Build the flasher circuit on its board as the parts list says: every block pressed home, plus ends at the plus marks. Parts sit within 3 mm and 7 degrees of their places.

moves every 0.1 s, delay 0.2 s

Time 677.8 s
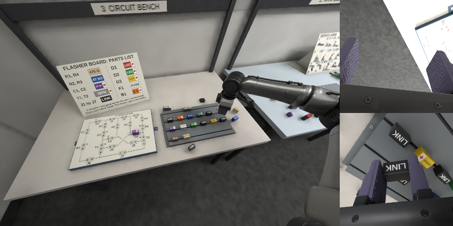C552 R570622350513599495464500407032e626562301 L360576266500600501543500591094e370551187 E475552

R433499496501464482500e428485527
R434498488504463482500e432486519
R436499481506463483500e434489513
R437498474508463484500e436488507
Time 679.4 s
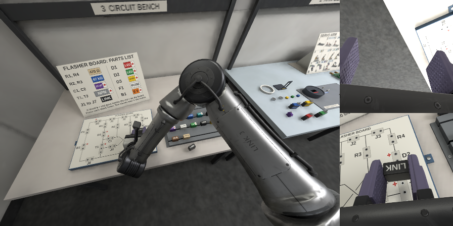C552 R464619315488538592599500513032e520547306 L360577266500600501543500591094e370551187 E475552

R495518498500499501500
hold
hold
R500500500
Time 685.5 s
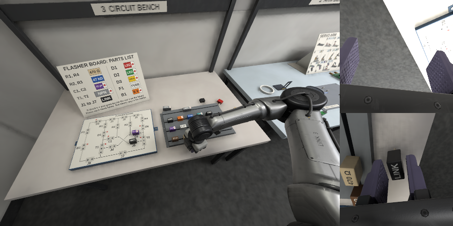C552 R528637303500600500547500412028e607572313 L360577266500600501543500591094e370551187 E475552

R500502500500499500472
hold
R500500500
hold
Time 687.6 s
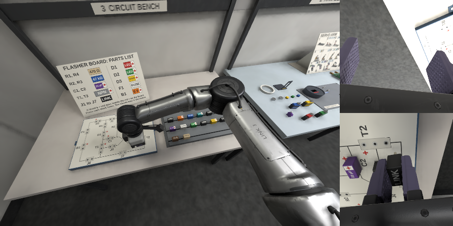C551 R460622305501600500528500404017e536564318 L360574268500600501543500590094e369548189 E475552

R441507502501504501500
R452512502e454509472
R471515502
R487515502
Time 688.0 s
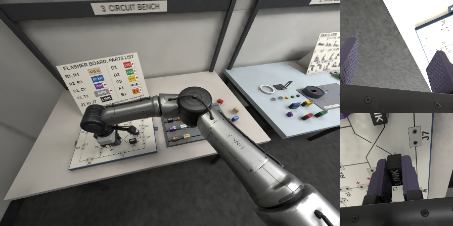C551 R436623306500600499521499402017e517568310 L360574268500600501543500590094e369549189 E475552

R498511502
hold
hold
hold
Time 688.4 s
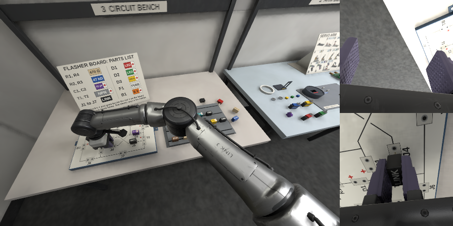C552 R429631304500600500521500402017e510574303 L361577266500600501543500591094e370551187 E475552

hold
R500502501
R500505501
R499507500
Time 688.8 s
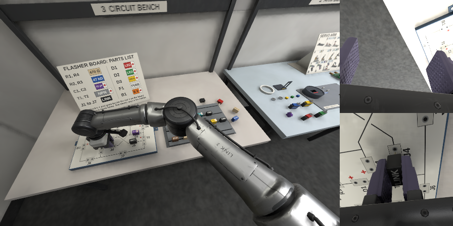C552 R429631304500600500521500402017e510574303 L360577266500600501543500591094e370551187 E475552

R500506499
R500506500
R500506500
R500507500
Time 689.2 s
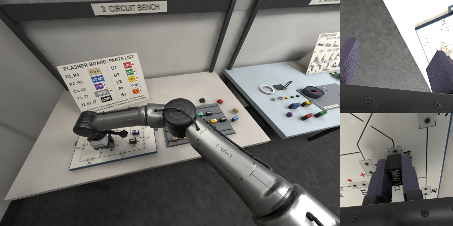C552 R429634304500600500521500402017e510576303 L360577266500600501542500591094e370551187 E475552

R500506500
R500506500
R500506500
R500506500
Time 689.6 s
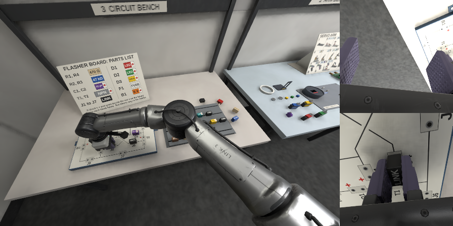C552 R429636304500600500521500402017e509577302 L360577266500600501542500591094e370551187 E475552

R500509500
R500511500
R500513500
hold
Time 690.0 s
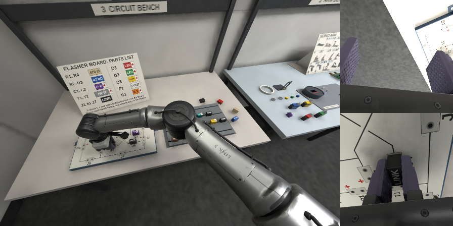C552 R429637304500600500521500402017e509578302 L360577266500600501543499591094e370551187 E475552

R500500499
hold
hold
R499500500
hold
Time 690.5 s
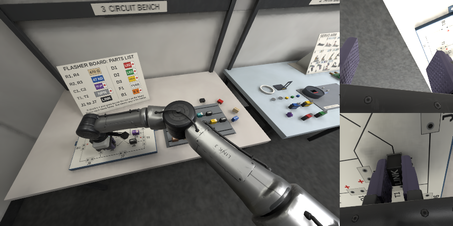C552 R429637304500600500521500402017e510578302 L360577266500600501542500591094e370551187 E475552

hold
R499500500500500500510
hold
hold
hold
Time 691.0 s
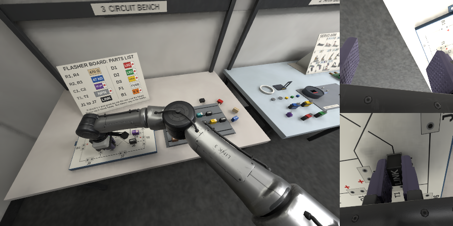C552 R429637304500600500521500402017e509578302 L360577266500600501543499591094e370551187 E475552

hold
hold
R501500500
R501495500
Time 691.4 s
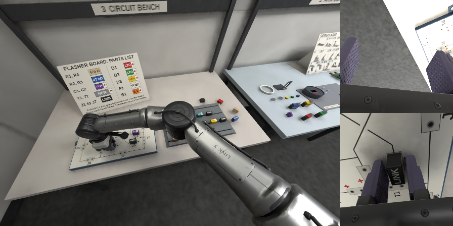C552 R428637304500600500521500402027e509578302 L360577266500600501543500591094e370551187 E475552

R501488500
R509480503
R522473507500500500507
R541476514e540481527 Le500500499
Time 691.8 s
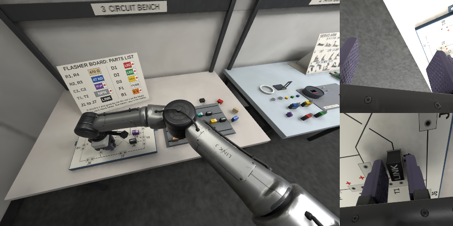C552 R430632304500600500522500402027e511575304 L360577266500600501542500591094e370551187 E475552

R556487518e555487531
R567497521e566492531
R569500520e568495526
R569500521e567496520
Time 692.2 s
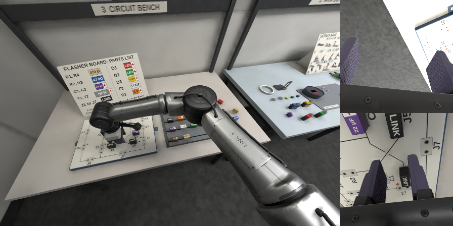C552 R451626311500600501521501402034e532570315 L360577266500600501543499591094e370551187 E475552

R568500521e567496514
R569501521
R569501521
R565501520
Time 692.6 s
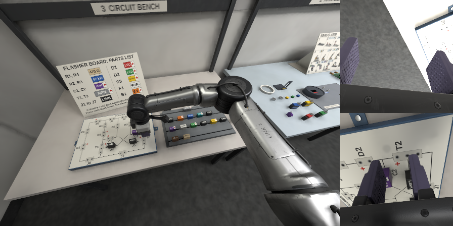C551 R478623322499600500521501402034e560565323 L360574268500600501543499590094e369549189 E475552

R557503517e556498496
R542506512
R526508508
R512508504
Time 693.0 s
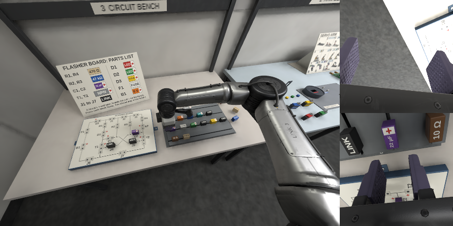C551 R502623329500600500521500402034e582565322 L360574268500600501543499590094e369548189 E475552

R504504501
R501501500
hold
hold
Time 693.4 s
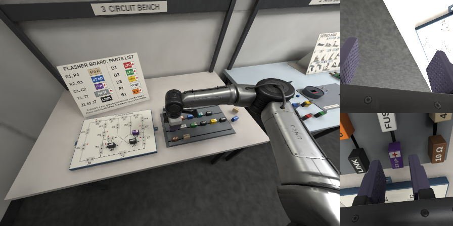C552 R505629328500600500522500402034e586569321 L360577266500600501543500591094e370551187 E475552

R499504500500501500500
R498511500500501500494
R499517500500501500500
R499520500
R500519500
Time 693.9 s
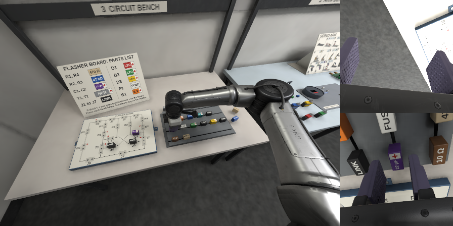C552 R505630328500600500521500402034e585570321 L360577266500600501542500591094e370551187 E475552

R500513500
R500507500
R500502500500500500472
hold
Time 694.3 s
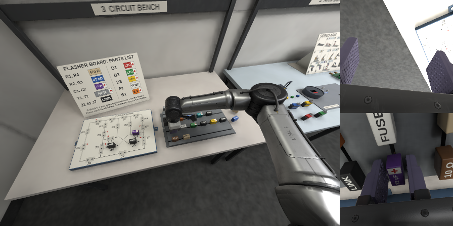C552 R505638328500600500520500402028e584574321 L360577266500600501543500591094e370551187 E475552

hold
hold
hold
R500496500
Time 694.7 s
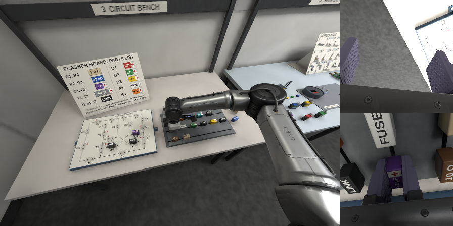C552 R505638328500600500520500402017e584575321 L360577266500600501543500591094e370551187 E475552

R499490500
R494478500500501500500
R486467498500503500500
R474469497500514500500e478481503
R463480495500531500500
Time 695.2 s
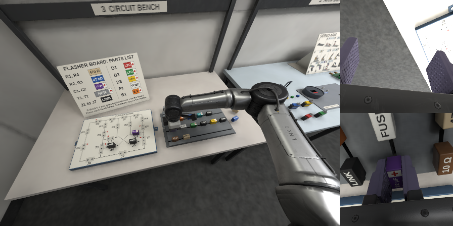C552 R503632328500600500519500402017e583571321 L360577266500600501543500591094e370551187 E475552

R458491493500545500500
R457497492500551500500
R459500493500553500500
R459501494500553500500e459500498
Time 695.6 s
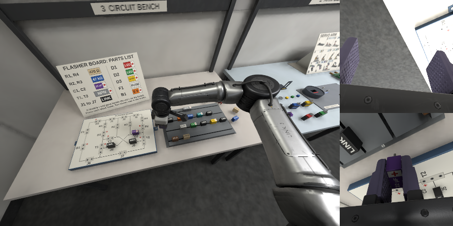C551 R488621327500600500471500404017e567565323 L360574268500600501543500590094e369549189 E475552

R459500494501553501500e459496496
R458500494501554501500
R459501494500554500500
R459500493500553500500
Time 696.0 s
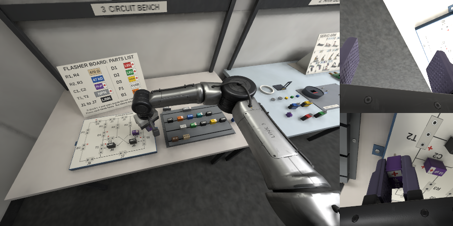C552 R471625323500600500413500450017e550568321 L360577266500600501543500591094e370551187 E475552

R459500493500553500500e460500488
R458499494501553501500e460499486
R458499495501554501500e459498483
R459500494501554500500
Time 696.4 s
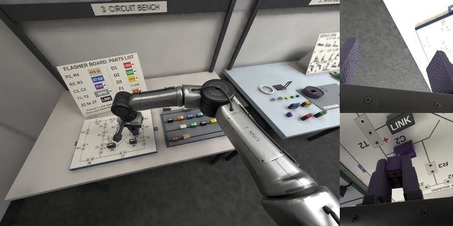C552 R454625320501600500403501525017e533568316 L360577266500600501542500591094e370551187 E475552

R460501493500553500500
R459500493500551501500
R460506494501541501500
R461513494501526500500
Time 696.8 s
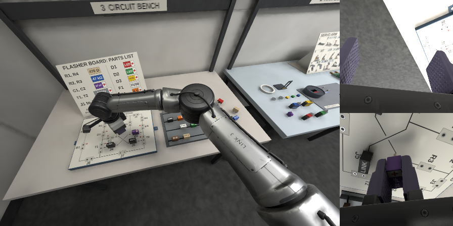C551 R439621320501600500440501580017e519565311 L360573268500600501543500590094e369548189 E475552

R471518495501513500500
R484518497e482511482
R496513501e492504493
R500506502e497501498
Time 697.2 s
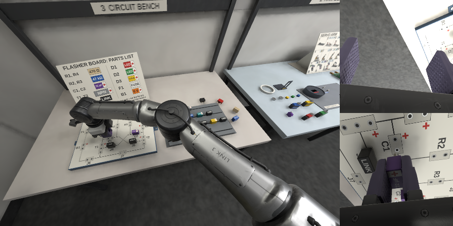C551 R423625317501600500479500598017e502571298 L360574268500600501543500590094e369548189 E475552

hold
hold
hold
hold
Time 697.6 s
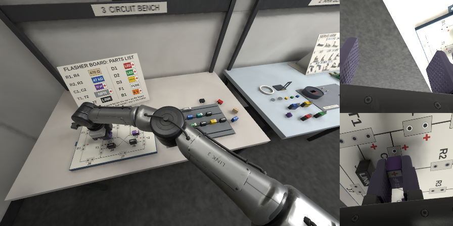C552 R422633315500600501479499598017e501576295 L360578266500600501542500591094e370552187 E475552

hold
R500503500
R500505500
R500506499
R500506500
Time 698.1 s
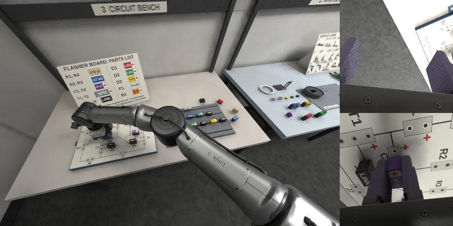C552 R423633316500600501479499598017e501576295 L360577266500600501543500591094e370551187 E475552

R500506500
R500506500
R500506500
R500506500
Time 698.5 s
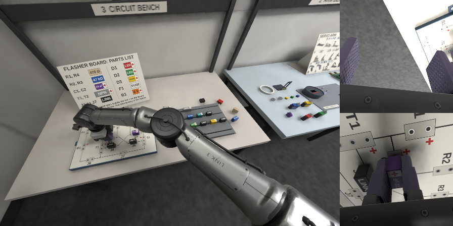C552 R423636315500600501479499598017e501578295 L360577266500600501543500591094e370551187 E475552

R500506500
R500506500
R500506500
R500509500
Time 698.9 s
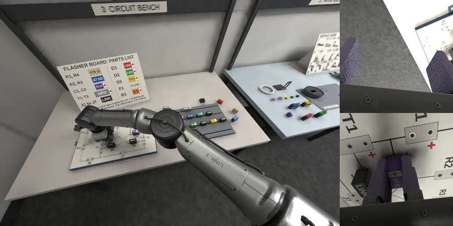C552 R422638315500600500479500598017e500579294 L360577266500600501543499591094e370551187 E475552

R500511500
R500513500500500500500
hold
R499500500500500500500
R500500500
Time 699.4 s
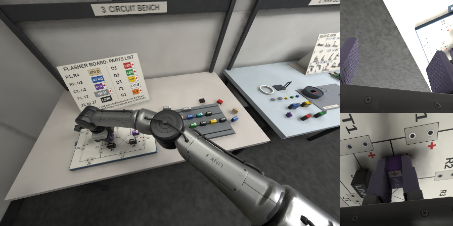C552 R422638315500600500479500598017e500579294 L360578266500600501543499591094e370551187 E475552

hold
hold
hold
hold
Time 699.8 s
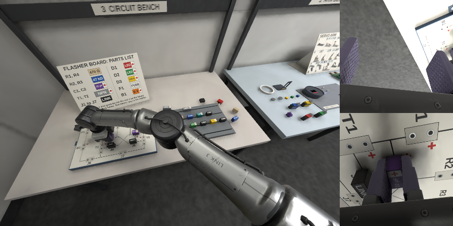C552 R422638315500600500479500598017e501579294 L360577266500600501543499591094e370551187 E475552

R500500500500500500510
hold
R500499500
hold
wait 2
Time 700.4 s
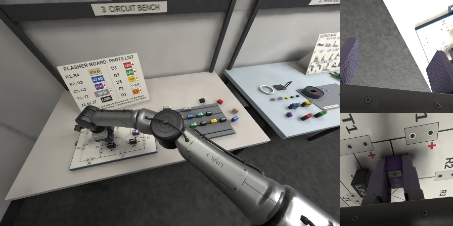C552 R423638315500600500479500598023e501579294 L360577266500600501543500591094e370551187 E475552

hold
R500494500
R501487501
R508476507
R519470514500501499507
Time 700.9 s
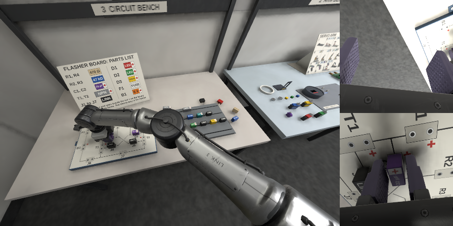C552 R423635315500600500479500598027e501578295 L360577266500600501542500591094e370551187 E475552

R536475525500502499500
R549488534500503500500e549486537 Le500500500
R557498539500504500500e555492536
R559500539499504500500e555494530 Le500497499
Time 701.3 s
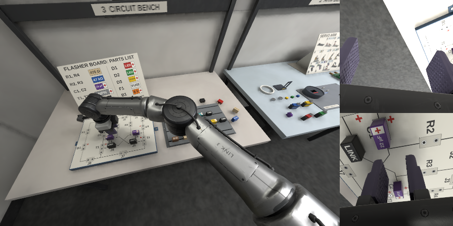C552 R433626323500600501480499598027e509572302 L360577266500600501543499591094e370551187 E475552

R558501539499504500500e553497525
R557500539500504500500e552498520
R557499539500504500500e549499516
R558500540500504500500e546498513
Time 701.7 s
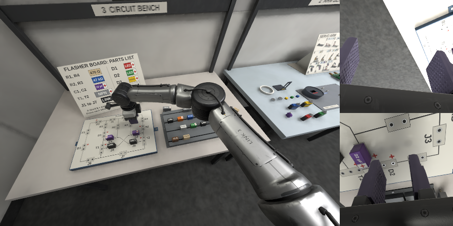C552 R460626341500600500487500599034e537570318 L360578266500600501542499591094e370552187 E475552

R557501540500504500500e545499509
R557501539500504500500e541499507
R551503534500504499500
R543505530500503499500
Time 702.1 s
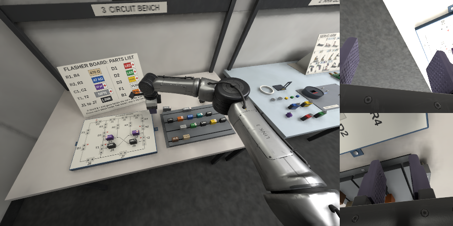C552 R483627357500600500492500600034e556569322 L360578266500600501542499591094e370551187 E475552

R528510520
R515511511500501500500
R505508503
hold
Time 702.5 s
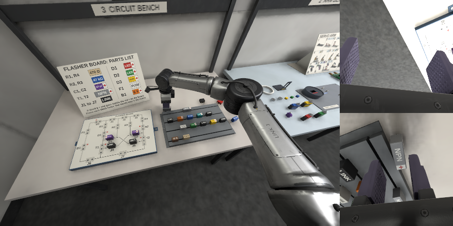C552 R496630367500600500495500600034e564571322 L360578266500600501542499591094e370551187 E475552

R500500500
hold
R500501500
R499506500
R498512501500500500494
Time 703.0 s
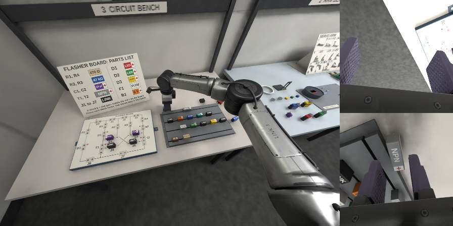C552 R497630367500600500496500600034e564572322 L360578266500600501542500591094e370551187 E475552

R498516501
R499518500
R500515500500499500500
R500510500
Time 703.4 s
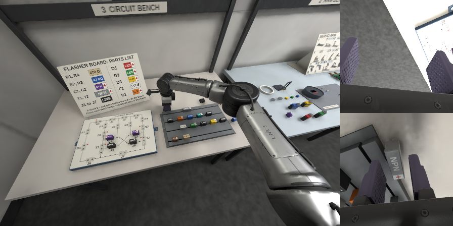C552 R496636367500600500496500600032e563575322 L360578266500600501543500591094e370551187 E475552

R500505500
R499502500500500500472
hold
hold
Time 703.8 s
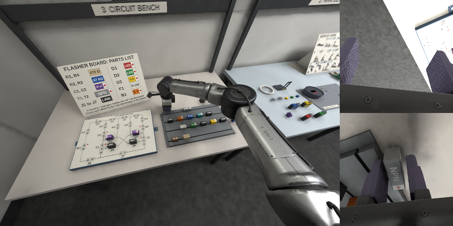C552 R496639367500600500495500600024e563577322 L360578266500600501543500591094e370551187 E475552

hold
R500499500
R500493500
R499486499
R493474494e499483501
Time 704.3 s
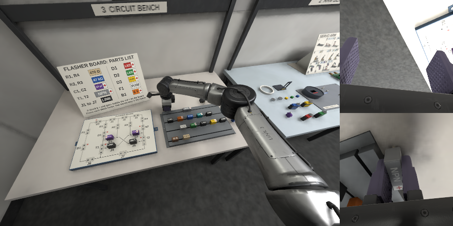C552 R496639367500600500495500600017e563576322 L360578266500600501543500591094e370551187 E475552

R484466487500498500500
R468471475500486500500
R454484463499474500500
R446496456499465500500e464497496
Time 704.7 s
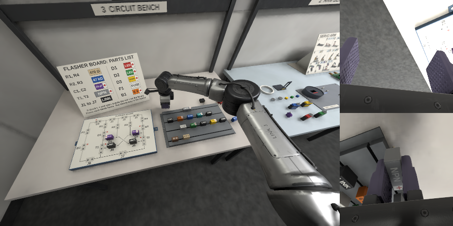C552 R492628364500600501492499600017e560570322 L360577266500600501542499591094e370551187 E475552

R445499455500462500500e461499494
R445500456500460500500e458500491
R445500456500460500500e456500488
R445500456500460500500
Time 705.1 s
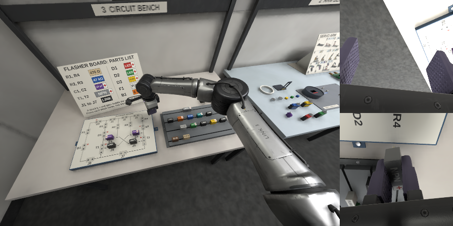C552 R473626348500600500451500587017e549569321 L360578266500600501542500591094e370551187 E475552

R445500456500460501500
R445500455499460500500
R445500455500461500500e448504473
R445500456500462500500e448503468
